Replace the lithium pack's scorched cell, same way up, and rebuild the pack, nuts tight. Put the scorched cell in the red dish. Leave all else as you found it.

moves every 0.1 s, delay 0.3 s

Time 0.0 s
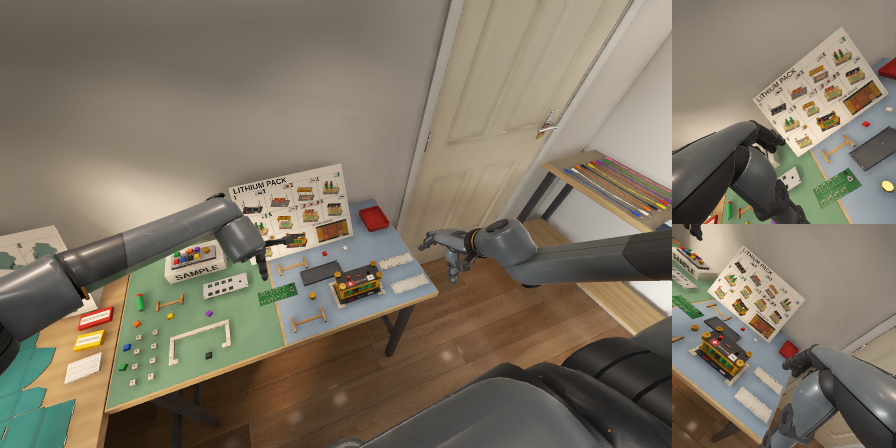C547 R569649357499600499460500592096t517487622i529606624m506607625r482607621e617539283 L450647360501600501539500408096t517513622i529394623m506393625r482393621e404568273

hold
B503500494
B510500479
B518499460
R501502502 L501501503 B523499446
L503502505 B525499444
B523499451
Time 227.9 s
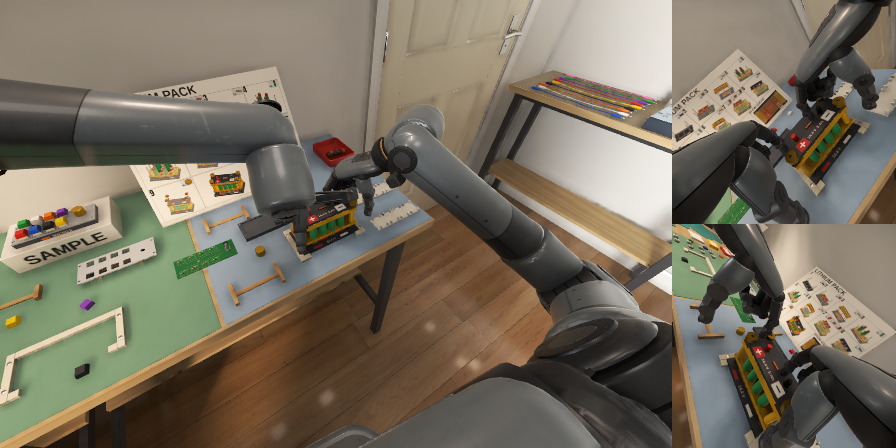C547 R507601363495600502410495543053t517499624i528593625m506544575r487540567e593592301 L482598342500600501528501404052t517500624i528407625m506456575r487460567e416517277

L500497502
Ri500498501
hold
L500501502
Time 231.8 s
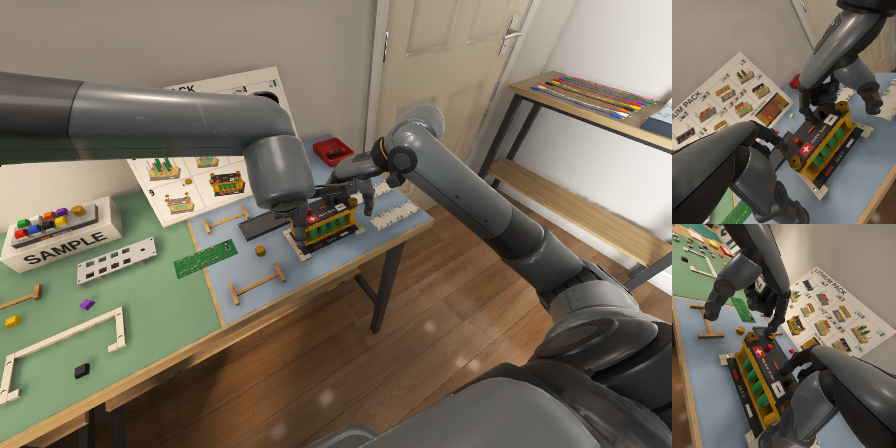C547 R507601363496600502410495543053t517499624i528593625m506544575r487540567e594592301 L483595343500600502528502404052t517500624i528408625m506456575r487460567e416517277

hold
hold
hold
hold
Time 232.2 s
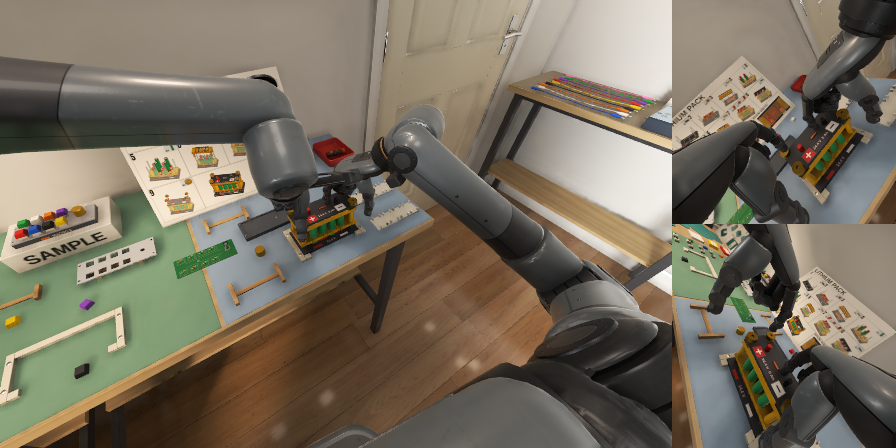C547 R507601363496600502410495543053t517499624i528593625m506544575r487540567e594592301 L483592344500600501528501404052t517500624i528407625m506456575r487460567e417515276

hold
R500497500 Lt500497499i500506500
R502484501 Lt500491499i499512500
R507472504500504497500 Lt500490499i499513500
R516470505500508499500i500501500 Lt500488500i499512500
R528476508500513500500e508493497 Lt500488500i499512500
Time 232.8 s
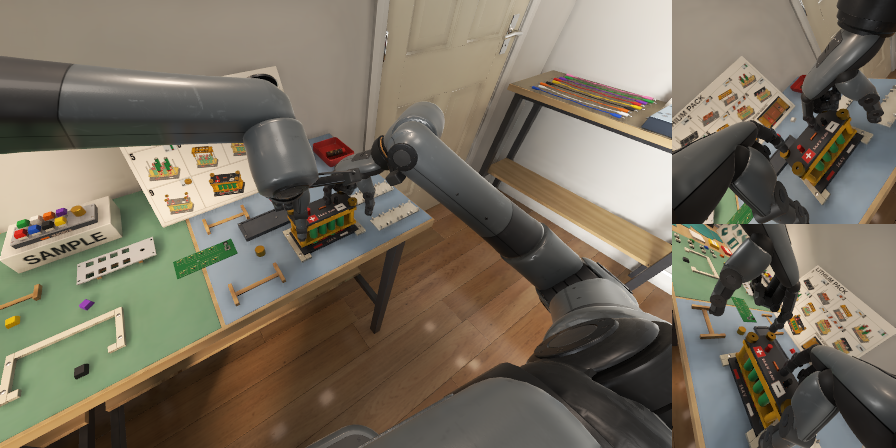C547 R508599362497600500410497543052t517499624i528592625m506544575r487540567e594592301 L483592344500600501528501404049t517498624i527410625m506456575r487460567e417515276

R537484511499516500500i500502500e511496491 L500500500500499500500t500489500i500505500
R540487514499518500500e512496489 L498502505500492500500t500492500i500505500
R540488514500518499500 L496502509500485500500t500503500
R539488513500518499500 L496502511500483500500t500499500i499508499m500500499r500500498
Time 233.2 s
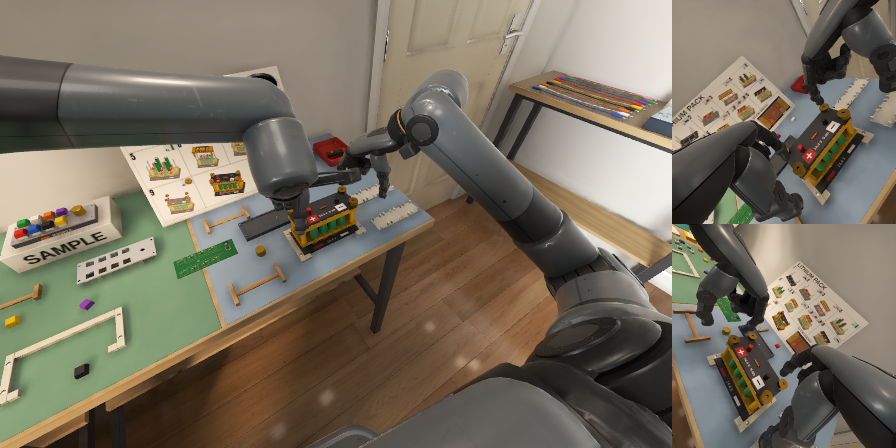C547 R517588365498600501417498555052t517499624i528592626m506544575r487540567e595587303 L483592344500600501528501404027t517484623i526426625m506456575r487460567e417515276

R538488512500518500500 L495502512500482500500t500498500i500502500m500500501r500500499
R532490511500515500500 L495502511500481500500
R523493508500511499500 L495502511500482500500t500499500i500499500m500500501r500500501
R512496504500506499500 L495502512500482500500t500495499i500505499m500500498r500500499
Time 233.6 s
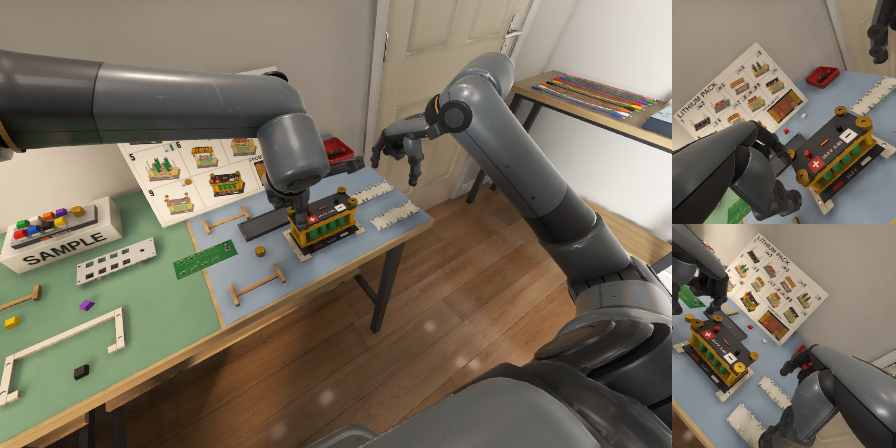C547 R534583371499600500435499576053t517499624i528593626m506544575r487540567e600586298 L482593348500600501547501412021t517482623i525432624m506456574r487460566e421516278

R504499501 L495503511500482500500t500499500i500501500m500500499r500500501
L495503511501482500500t500496500i500503500m500500499r500500499
L496502511501482500500t499500501i500496501m500500501r500500501
L496502511500483500500
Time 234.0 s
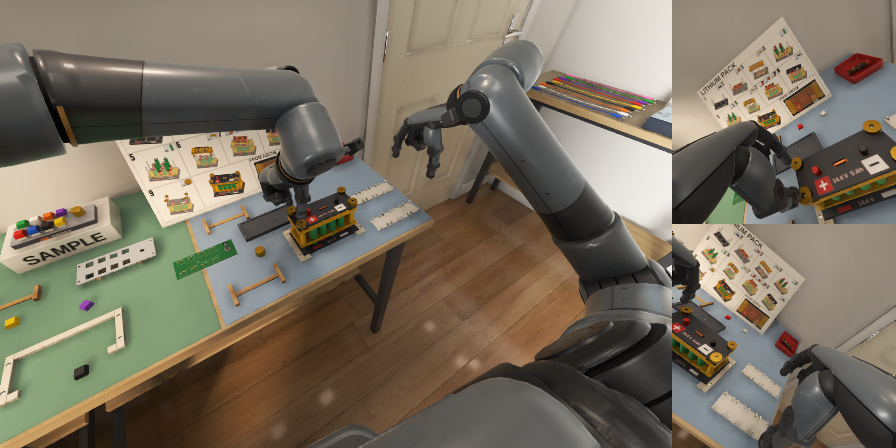C547 R542580374499600501446499584053t517499624i528593626m506544575r487540567e603585297 L479594353500600501570500429016t517477623i525434624m506456574r487460566e428518282

L496502509500486500500t500501500
L497501506500491500500
L499500502500496500500
hold
